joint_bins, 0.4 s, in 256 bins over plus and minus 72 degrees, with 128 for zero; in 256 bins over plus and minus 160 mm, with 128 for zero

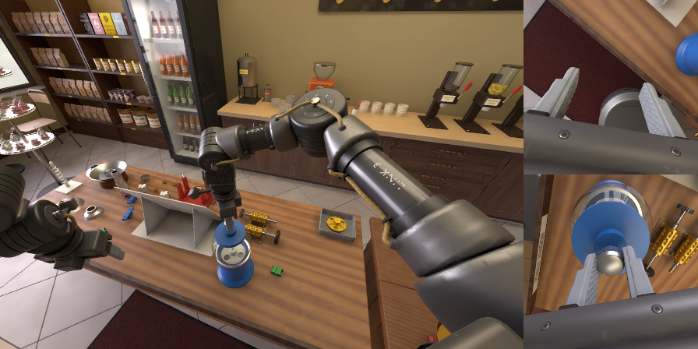R joints 102 3 -117 78 -67 17 -102, 572 -65 294, 0 0 -100, 100 -3 0, 29. L joints 104 42 -107 120 -72 -11 -24, 525 259 342, 31 -5 -95, -18 -98 0, 70. Torso joints 887. Base. Camera 132 -28 816, 75 -25 -61, -32 -95 0

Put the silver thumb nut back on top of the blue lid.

126 128 127 127 129 127 128 29 128 128 128 128 128 128 128 162 128 128 128 128
